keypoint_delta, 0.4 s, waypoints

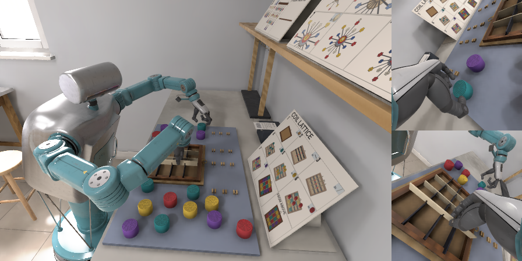R -64 550 692, -5 99 -9, 4 9 100, 0, tips 15 37 125, 21 52 124, 4 51 123. L 39 566 1036, 0 100 0, -83 0 55, 33, tips 15 -14 109, 15 -80 110, 6 -43 75. Base. Camera 616, 1 51 86, 100 -1 0

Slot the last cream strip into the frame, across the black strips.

R499511499t499506498i500497499m500497499 L499500499502500502502499502t500500500i500500500m500500500 B500501500
